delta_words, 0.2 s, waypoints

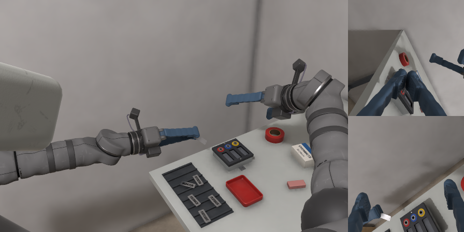R 188 564 832, -44 58 69, 87 47 16, 124. L 28 643 825, 92 14 37, 33 -80 -50, 0. Camera 718, -3 58 82, 100 5 0

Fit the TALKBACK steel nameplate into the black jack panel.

R right 0 L right 13 up 10 near 7 tipaway 9 ccw 3 tipleft 8
